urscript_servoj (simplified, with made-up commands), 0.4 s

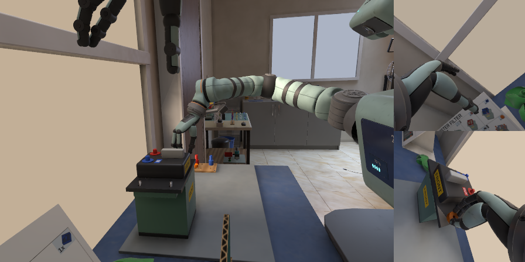R joints 100 75 -77 102 113 -62 28, 571 -183 196, -1 0 -100, 77 64 0, 13, tips 13 26 105, 20 52 106, 5 52 105. L joints 145 86 -94 108 -120 84 -149, 538 238 445, 34 0 -94, -94 0 -34, 81, tips 13 10 103, 18 -89 104, 3 -90 105. Torso joints 181. Base. Camera 426 501 413, 15 -96 -22, -99 -15 -4
right: servoj([1.7410, 1.3088, -1.3453, 1.7830, 1.9708, -1.0738, 0.4866])
right: rq_move(212)
right: set_thumb([0.013, 0.026, 0.105])
right: set_index([0.020, 0.052, 0.106])
right: set_middle([0.005, 0.052, 0.105])
left: servoj([2.5247, 1.5050, -1.6401, 1.8844, -2.0972, 1.4637, -2.6016])
left: rq_move(0)
left: set_thumb([0.013, 0.010, 0.103])
left: set_index([0.018, -0.089, 0.104])
left: set_middle([0.003, -0.090, 0.105])
set_torso([0.181])
set_base([0.000, 0.000, 0.0000])

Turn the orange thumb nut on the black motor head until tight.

right: servoj([1.9784, 1.1933, -1.5983, 1.9107, 1.6600, -1.4607, 1.8321])
right: rq_move(211)
left: servoj([2.5223, 1.5019, -1.6411, 1.8813, -2.0974, 1.4617, -2.6010])
set_base([0.000, 0.000, -0.0004])
